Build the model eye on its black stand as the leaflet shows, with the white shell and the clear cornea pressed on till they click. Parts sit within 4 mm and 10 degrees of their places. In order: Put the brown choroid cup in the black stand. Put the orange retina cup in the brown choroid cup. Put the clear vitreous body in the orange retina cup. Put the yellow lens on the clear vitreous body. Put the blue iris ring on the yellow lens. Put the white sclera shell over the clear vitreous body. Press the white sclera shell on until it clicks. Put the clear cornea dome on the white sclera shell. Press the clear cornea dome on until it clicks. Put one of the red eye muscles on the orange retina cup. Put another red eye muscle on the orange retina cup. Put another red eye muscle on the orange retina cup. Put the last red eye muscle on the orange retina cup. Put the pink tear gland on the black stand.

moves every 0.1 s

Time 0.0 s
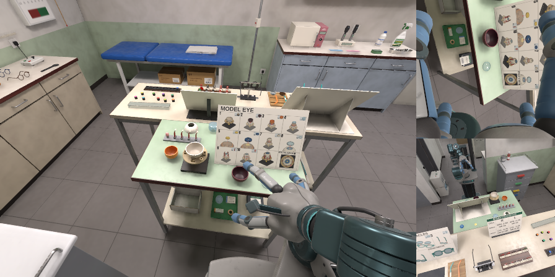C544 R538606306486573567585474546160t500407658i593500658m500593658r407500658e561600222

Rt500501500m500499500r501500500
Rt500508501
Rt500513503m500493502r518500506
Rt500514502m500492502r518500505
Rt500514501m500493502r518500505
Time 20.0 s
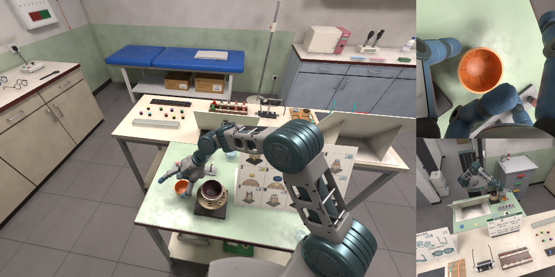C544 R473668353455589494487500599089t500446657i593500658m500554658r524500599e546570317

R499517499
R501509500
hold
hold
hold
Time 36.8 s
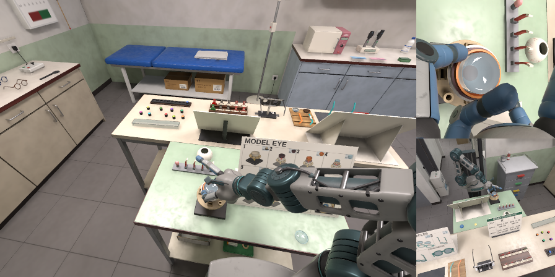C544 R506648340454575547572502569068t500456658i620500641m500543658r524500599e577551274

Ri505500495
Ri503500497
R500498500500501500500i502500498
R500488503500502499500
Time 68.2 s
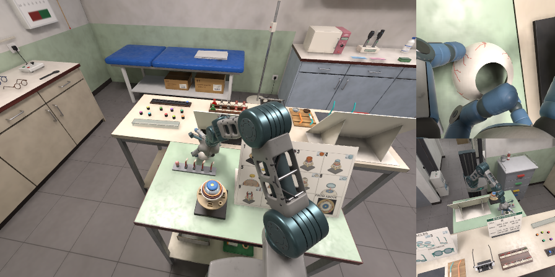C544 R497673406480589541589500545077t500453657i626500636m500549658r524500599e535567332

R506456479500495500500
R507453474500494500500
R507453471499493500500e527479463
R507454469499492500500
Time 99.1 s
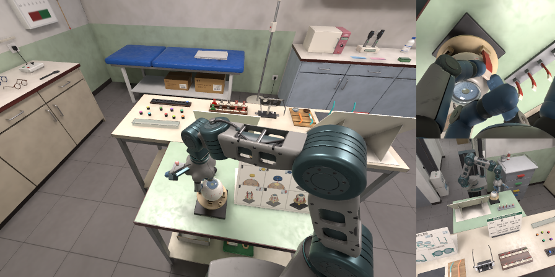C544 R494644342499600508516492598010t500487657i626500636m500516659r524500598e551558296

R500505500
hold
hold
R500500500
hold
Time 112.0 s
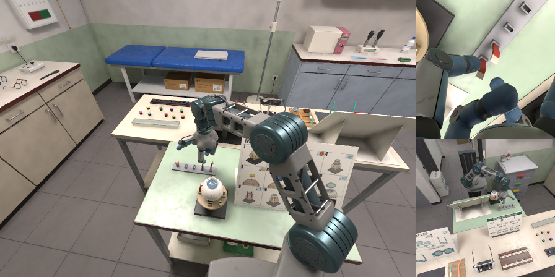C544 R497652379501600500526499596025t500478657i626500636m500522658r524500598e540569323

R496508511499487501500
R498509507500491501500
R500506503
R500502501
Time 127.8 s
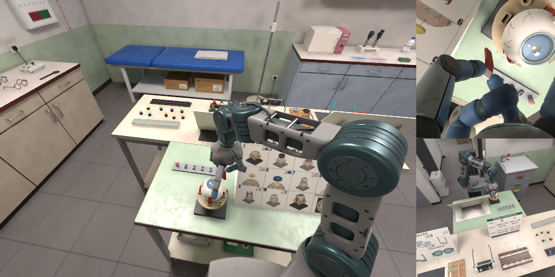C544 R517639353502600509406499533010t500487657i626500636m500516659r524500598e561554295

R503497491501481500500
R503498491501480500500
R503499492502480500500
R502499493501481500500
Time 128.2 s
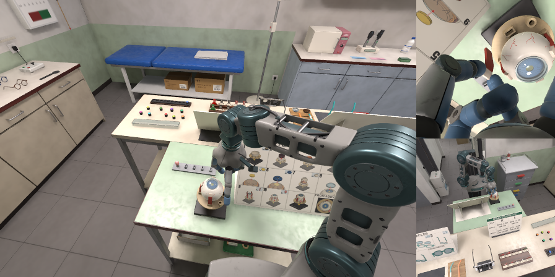C544 R519638349500599511400499504010t500487657i626500636m500516659r524500598e565553291

R502499493501481500500
R502499493501481500500
R501499494501481501500
R501500494500481500500
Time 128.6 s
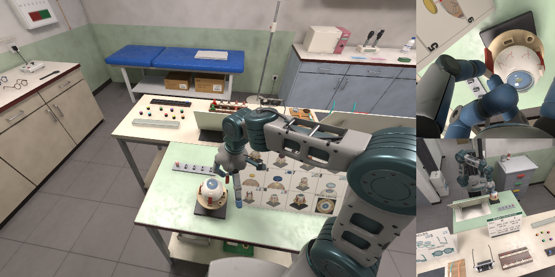C544 R519638347496599512403499476010t500487657i626500636m500516659r524500598e568552288

R501500495500481500500
R500500495500481500500
R500500495500481500500
R500500495499480500500
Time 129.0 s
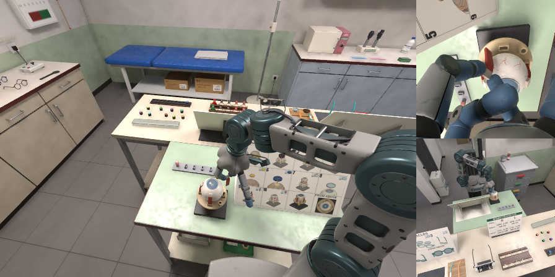C544 R519638345493599511412499453010t500487657i626500636m500516659r524500598e570552286

R500500495499480500500
R500500495499481500500
R499500495499481500500
R499500496499481500500
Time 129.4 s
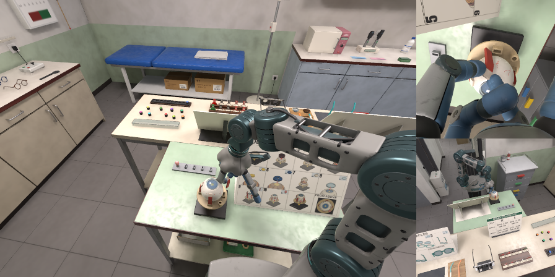C544 R519638342490599507431499427010t500487657i626500636m500516659r524500598e571552286

R499500496499481500500
R499501495500481499500
R498501495500480499500
R498501496499480499500
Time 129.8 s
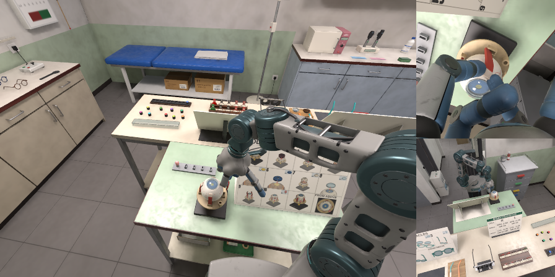C544 R518638340490599504455499411010t500487657i626500636m500516659r524500598e571552287

R498501496499481499500
R498502496500483499500
R498504497500487500500
R498506498500491500500
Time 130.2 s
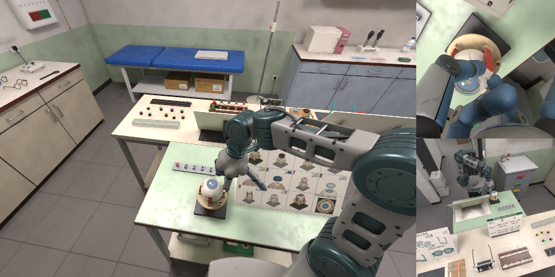C544 R517639339490600501479498402010t500487657i626500636m500516659r524500598e570552288

R499504499500495500500
hold
R500500500
hold
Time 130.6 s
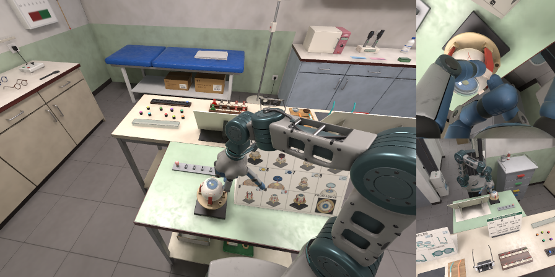C544 R517640338490600500483498401010t500487657i626500636m500516659r524500598e569552288

R500500500499500500500
R498501501497500500500
R496503502496499500500
R496504503495499500500e494506512
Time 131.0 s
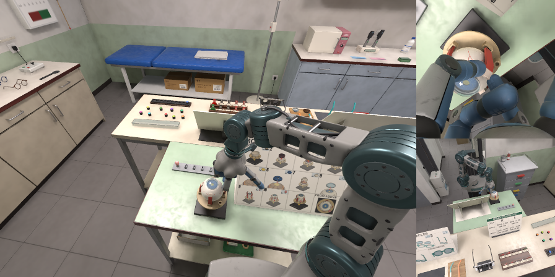C544 R516641339491599496484494401010t500487657i626500636m500516659r524500598e568552290

R498504502496500501500e496505509
R499505501498500501500e498503506
R500506500e497501502
R500506500e499501501
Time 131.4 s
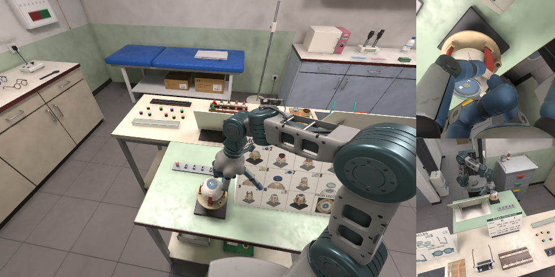C544 R516643339490599493484491402010t500487657i626500636m500516659r524500598e567554293

R500506500e498502502
R500505500
R500506500499500500500
R500505500
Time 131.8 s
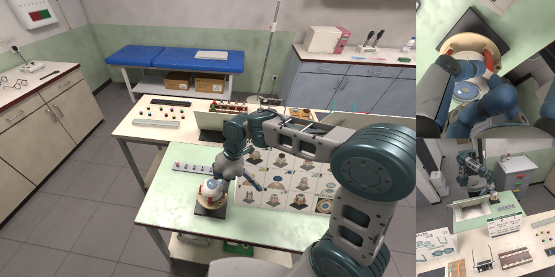C544 R516646339490599492484490402010t500487657i626500636m500516659r524500598e566554294

hold
hold
hold
hold
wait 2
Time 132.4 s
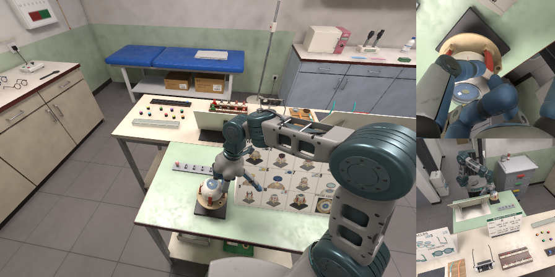C544 R516646339490599492484490402010t500487657i626500636m500516659r524500598e566554294

Rt500493499m500505500
hold
Rt500493499m500505500
Rt500491500m500505500
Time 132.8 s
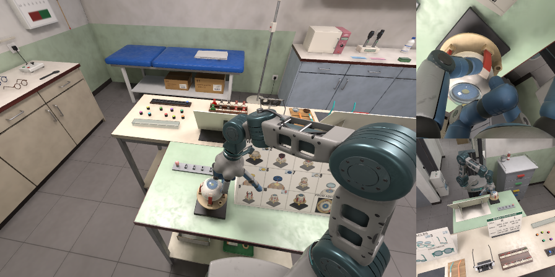C544 R516646339490599492484490402021t500481656i626500636m500520659r524500598e566554294

Rt500493501m500505500
Rm500505499
hold
hold
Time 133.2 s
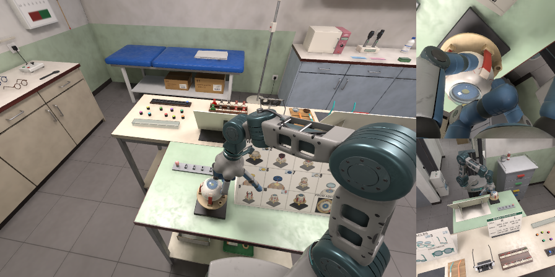C544 R516646339490599492484490402033t500474657i626500636m500526658r524500598e566554294

hold
R499488500500501500500
R498477501500504499500
R497477503500510498500
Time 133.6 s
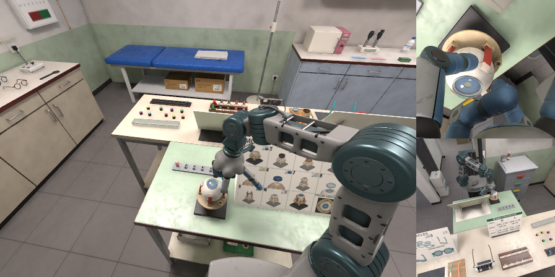C544 R515641339490599492482491402034t500474657i626500636m500526658r524500598e566554293

R495484505500515497500
R494491506499518496500
R493495506498519496500
R493497506498519497500
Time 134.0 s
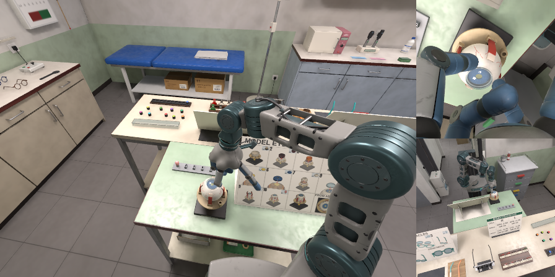C544 R513636341493600493458491410034t500474657i626500636m500526658r524500598e564554295

R493497506499518497500
R493498506499518497500
R493499506498519497500
R494500506498519497500
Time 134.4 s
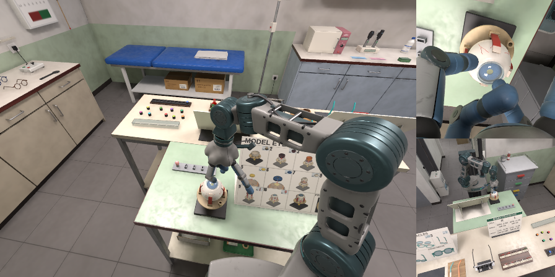C544 R510635344496600492434491425034t500474657i626500636m500526658r524500598e561554298

R493500506498518497500
R493499506498518497500
R493500507497519498500
R494500507497519498500
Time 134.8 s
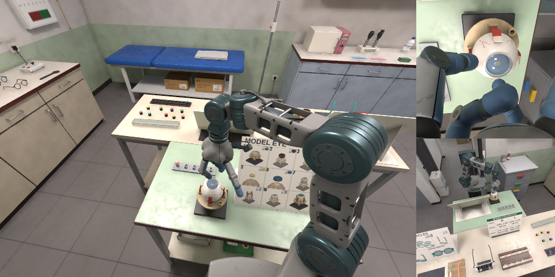C544 R508635346497600491418492443034t500474657i626500636m500526658r524500598e557555302

R494501507497519498500
R493501506497518498500
R493501506497518499500
R494501507497519499500
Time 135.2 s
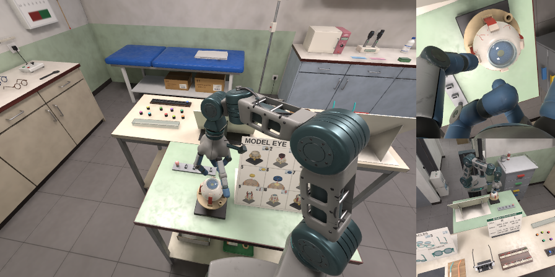C544 R504636349497599487404493471034t500474657i626500636m500526658r524500598e554556307

R494501507496519499500
R493502507496518499500
R493502507496518500500
R493502507496519500500
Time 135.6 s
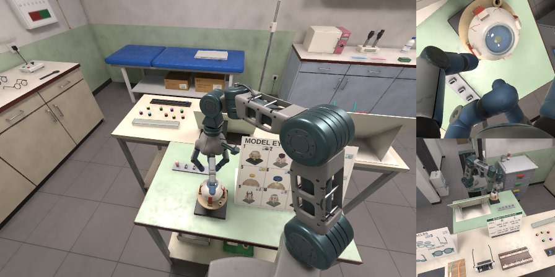C544 R502636352494598482400493499034t500474657i626500636m500526658r524500598e551557312

R493502507496519500500
R493503507496519500500
R493504507496519500500
R492505508496518501500
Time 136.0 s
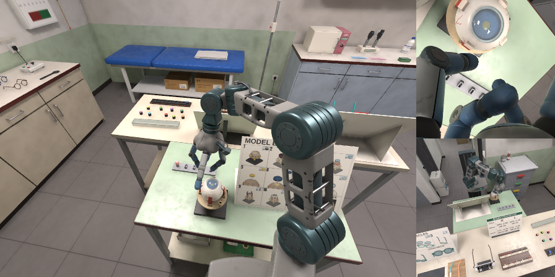C544 R498637355489597479404494527034t500474657i626500636m500526658r524500598e548558316

R492505507496517501500
R495503505498511501500
hold
hold
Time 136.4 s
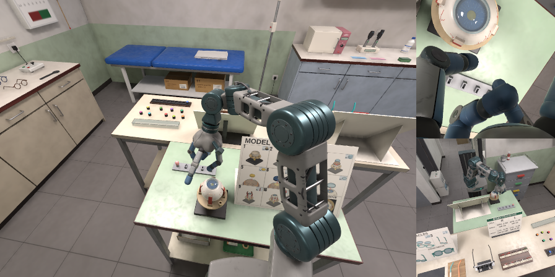C544 R496639357484596478410495543034t500474657i626500636m500526658r524500598e547558319

R501500500500500500500
R500500500500501500500
R497502503498508501500
R493505507496515501500
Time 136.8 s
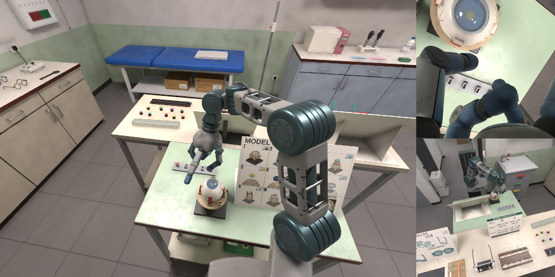C544 R495639358482596478412495547034t500474657i626500636m500526658r524500598e547558319

R490508509496518502500
R490509510496518502500
R491509509496518503500
R490510510496518503500
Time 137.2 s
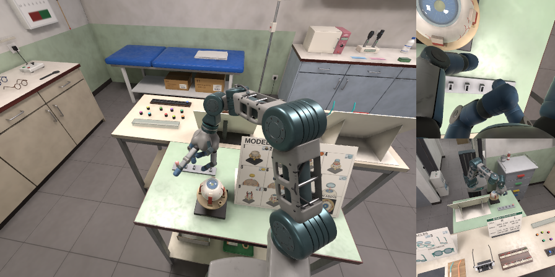C544 R492642361475594478425496566034t500474657i626500636m500526658r524500598e545560323

R490510510496519504500
R491510510496519504500
R491511510497518505500e504504505
R491510510497518505500e505504504
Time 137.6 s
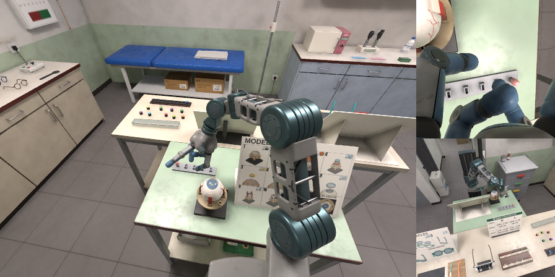C544 R487647366463591481449497586034t500474657i626500636m500526658r524500598e545561326

R492510510497518505500
R491510510498518505500
R491510510498518506500
R492509509499518506500
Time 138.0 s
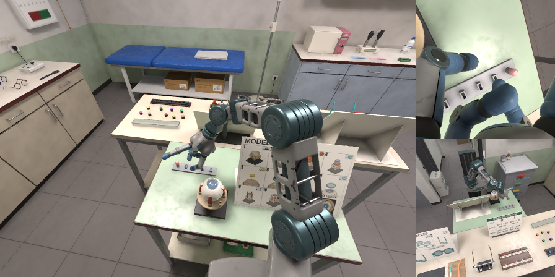C544 R482651370453587488473498596034t500474657i626500636m500526658r524500598e546562327

R492509509499519506500
R491509509499519506500
R491510509500518506500
R492510509500518506500
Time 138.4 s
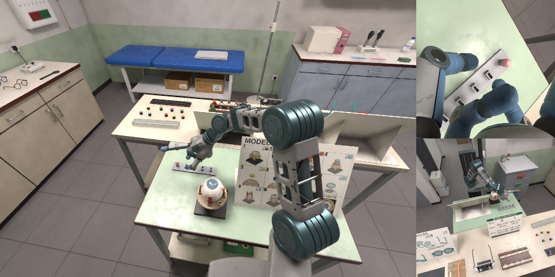C544 R478655375444583501501499600034t500474657i626500636m500526658r524500598e546562326

R492509508501518506500
R491509508501518506500
R490510508501518506500
R490511508502518505500
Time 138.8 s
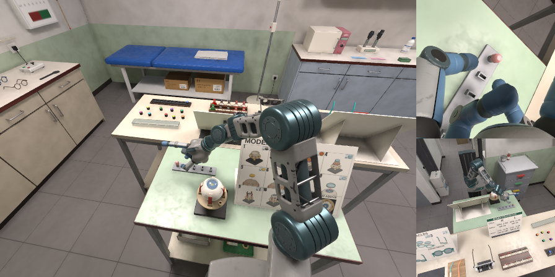C544 R475659379439578517527500596034t500474657i626500636m500526658r524500598e544562325

R490511508502518505500
R490511508502517505500
R490511507502513504500
R491510506502508502500
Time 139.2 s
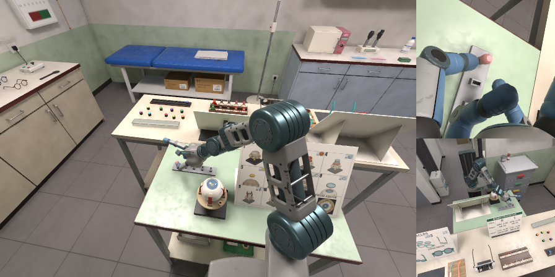C544 R471664383440573533549501587034t500474657i626500636m500526658r524500598e538562325

R494506503501504501500
hold
hold
hold
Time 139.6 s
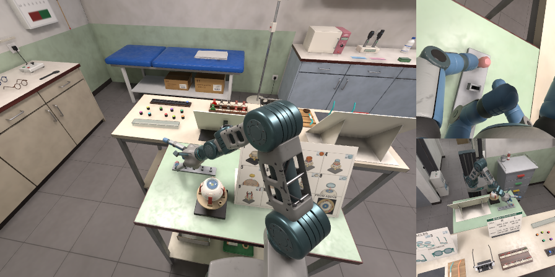C544 R469666384441572536552500585034t500474657i626500636m500526658r524500598e536563326

R496506503
R492512505
R489516507
R489516506
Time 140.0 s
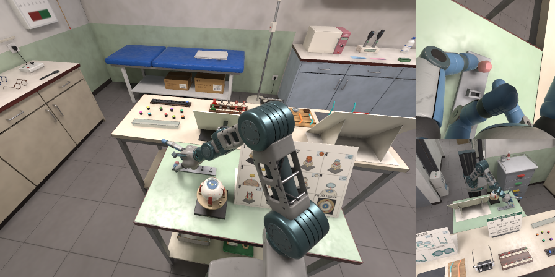C544 R466670385441572536552500586034t500474657i626500636m500526658r524500598e532566329

R492512505
R494509504
hold
hold
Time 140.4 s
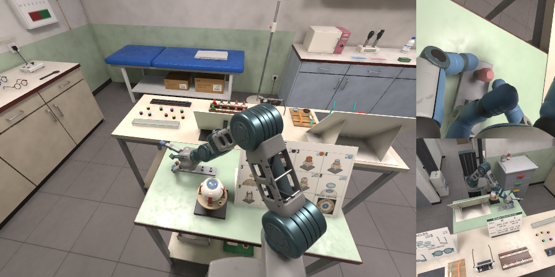C544 R463674387441572536552500586034t500474657i626500636m500526658r524500598e529569332

hold
hold
Rt500506502m500496501
hold
Rt500508500m500496501
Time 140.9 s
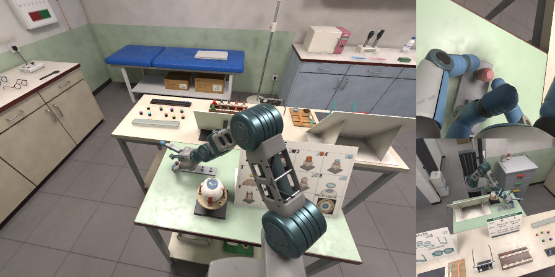C544 R463674387441572536552500586027t500478659i626500636m500524659r524500598e529569332

Rt500506498m500496500
Rt500504499m500495500
Rm500494499
R500500500t500502500m500493499
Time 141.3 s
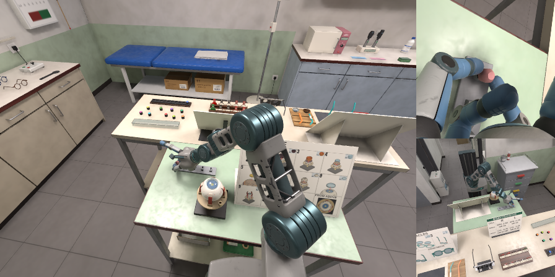C544 R463674387441572536552500586017t500483658i626500636m500520659r524500598e529569332

Rt500503499m500493498
Rt500504498m500492497
Rt500505497m500491496
Rt500506497m500490496
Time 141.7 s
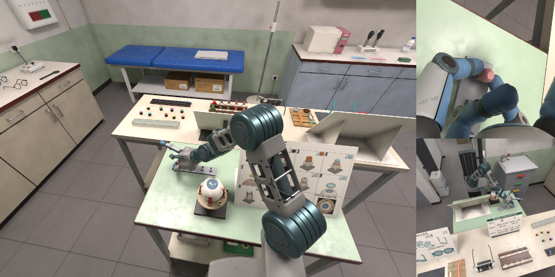C544 R463674387441572536552500586014t500484658i626500636m500517659r524500598e529569332

Rt500506497m500490495
R500499500
R500493500
R502486499
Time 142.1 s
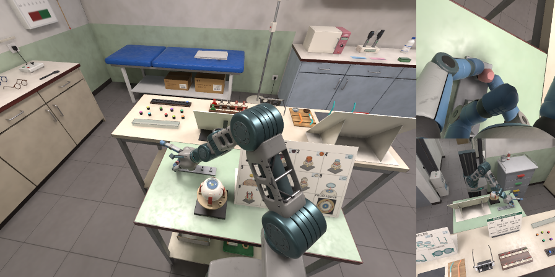C544 R463673387441572536552500586014t500484657i626500636m500517659r524500598e530569331

R507478496
R513473492501501500500
R523469486501501501500
R532467480
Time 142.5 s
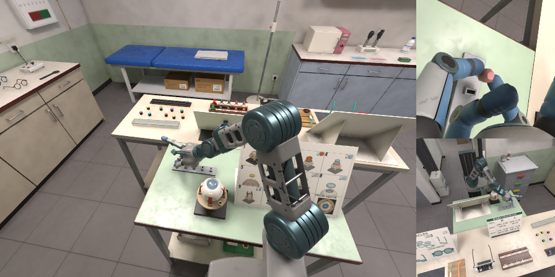C544 R469662384441571537553500585014t500484657i626500636m500517659r524500598e537561323

R538467476500501501500
R539469474500502501500
R538471472500503500500
R538472470500504500500e542488450
